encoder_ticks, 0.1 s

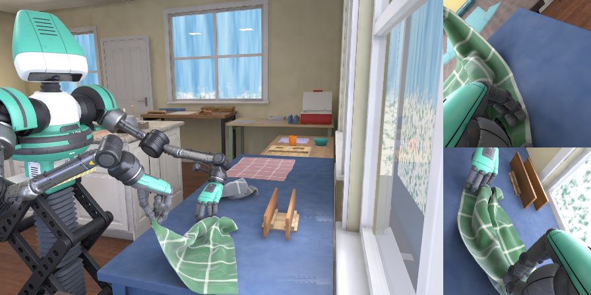R joints 45 37 -20 85 70 -85 -37, 557 -246 987, -1 1 -100, 58 81 0, 0, tips 14 39 124, 23 45 124, 6 50 125, -10 43 56, -22 42 51. L joints 57 12 -40 43 76 -82 -86, 561 87 836, -1 -2 -100, 15 99 -3, 30, tips 15 -24 124, 24 -69 125, 7 -70 125, -10 -40 66, -22 -39 60. Torso joints 306. Base. Camera 968 -935 1329, -31 93 -20, 95 31 -3
2557,2475,1826,3013,2839,1080,1631,0,14,39,124,23,45,124,6,50,125,-10,43,56,-22,42,51,2695,2190,1591,2540,2918,1110,1067,30,15,-24,124,24,-69,125,7,-70,125,-10,-40,66,-22,-39,60,306,0,0,2048

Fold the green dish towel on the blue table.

2558,2474,1825,3011,2839,1079,1630,0,21,79,101,17,29,115,4,30,113,-10,43,56,-21,42,51,2696,2188,1589,2533,2916,1111,1065,22,15,-28,124,24,-64,125,7,-65,125,-10,-40,66,-21,-39,60,306,0,0,2048
